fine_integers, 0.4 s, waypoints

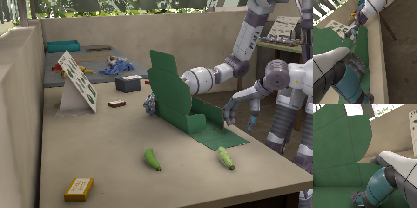R 622 -256 797, 33 77 -54, 92 -12 38, 63, tips 40 22 152, 30 108 155, 6 104 155. L 497 125 826, 18 -6 -98, -16 98 -9, 62, tips 21 -17 153, 30 -99 154, 6 -98 154. Base. Camera 1411 1057 1285, -48 -83 -28, -86 51 -3
62206,-25563,79728,-17084,-18255,-12833,6335,4009,2230,15213,2992,10805,15468,609,10406,15474,49685,12518,82580,-2568,29577,-1196,6173,2124,-1665,15325,2955,-9943,15418,623,-9815,15412,0,0,0

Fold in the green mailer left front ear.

62041,-25277,78361,-17098,-18550,-12833,8294,1516,854,15300,2992,10705,15468,609,10306,15475,53423,7771,84241,569,31325,-3478,6236,2198,-1699,15315,2954,-9947,15415,591,-9953,15449,-9,-6,-3
